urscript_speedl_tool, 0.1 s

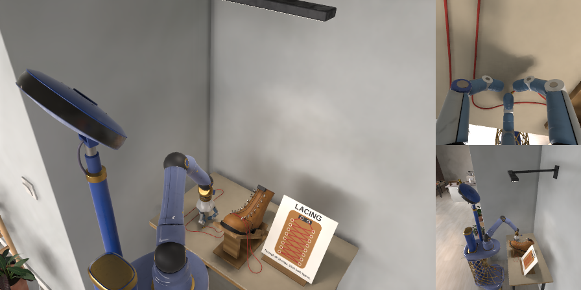R -32 1349 1261, 1 100 0, 60 -1 -80, 18, tips 0 -17 132, 14 9 133, -14 9 133. Base. Camera 2174, 1 57 82, 100 -2 0

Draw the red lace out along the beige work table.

speedl(in_tool([0.000, 0.000, 0.000, 0.00, 0.00, 0.00]), a=5)
rq_move(228)
set_thumb([0.000, 0.000, 0.000])
set_index([0.000, 0.000, 0.000])
set_middle([0.000, 0.000, 0.000])
set_base([0.000, 0.000, 0.00])
